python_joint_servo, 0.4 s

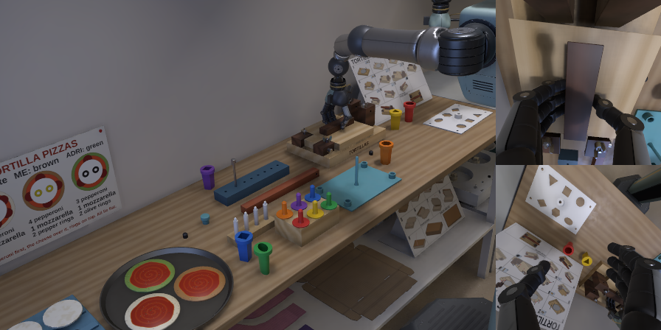R joints 136 57 -131 113 -80 21 10, 473 -354 320, 0 0 -100, -64 77 0, 90, tips 0 -54 145, 23 53 146, 0 53 146, -23 53 147. L joints 86 -4 -115 43 -69 14 141, 651 26 94, 3 0 -100, -100 0 -3, 34, tips 0 27 145, 23 -24 146, 0 -25 146, -23 -25 146. Torso joints 869. Base. Camera -580 1503 949, 68 -56 -47, -66 -74 -8
right.servo_j([2.368, 0.990, -2.280, 1.975, -1.403, 0.361, 0.167])
right.gripper.move(0.090)
right.move_thumb(0.000, -0.054, 0.145)
right.move_index(0.023, 0.053, 0.146)
right.move_middle(0.000, 0.053, 0.146)
right.move_ring(-0.023, 0.053, 0.147)
left.servo_j([1.508, -0.069, -2.012, 0.750, -1.197, 0.247, 2.461])
left.gripper.move(0.034)
left.move_thumb(0.000, 0.027, 0.145)
left.move_index(0.023, -0.024, 0.146)
left.move_middle(0.000, -0.025, 0.146)
left.move_ring(-0.023, -0.025, 0.146)
torso.move(0.869)
base.move(0.000, 0.000, 0.000)

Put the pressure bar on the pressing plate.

right.move_middle(0.000, 0.054, 0.146)
right.move_ring(-0.023, 0.052, 0.147)
left.servo_j([1.507, -0.073, -2.014, 0.737, -1.195, 0.252, 2.457])
left.gripper.move(0.019)
left.move_thumb(0.000, 0.002, 0.135)
left.move_index(0.023, -0.011, 0.142)
left.move_middle(0.000, -0.010, 0.142)
left.move_ring(-0.023, -0.012, 0.142)
